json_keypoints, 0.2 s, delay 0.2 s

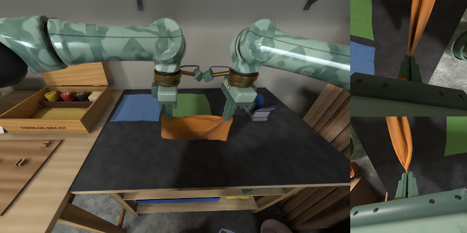R 522 -171 164, 1 0 -100, 100 2 1, 2. L 523 21 166, 1 1 -100, -100 -1 -1, 2. Base. Head 0 42. Camera 214 0 438, 74 0 -67, 0 -100 0
{"right": {"points": [520.4, -170.5, 284.4, 510.7, -171.3, 164.3, 532.7, -170.9, 164.6]}, "left": {"points": [521.9, 19.0, 285.7, 512.0, 20.6, 165.6, 533.9, 20.9, 165.8]}, "base": [0.0, 0.0, 0.000], "head": [0.002, 0.732]}

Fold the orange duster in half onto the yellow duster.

{"right": {"points": [549.6, -144.9, 311.3, 549.5, -145.7, 190.9, 569.5, -145.5, 192.5]}, "left": {"points": [552.3, 45.1, 311.9, 551.8, 46.5, 191.5, 571.7, 46.8, 193.1]}, "base": [0.0, -0.1, 0.000]}
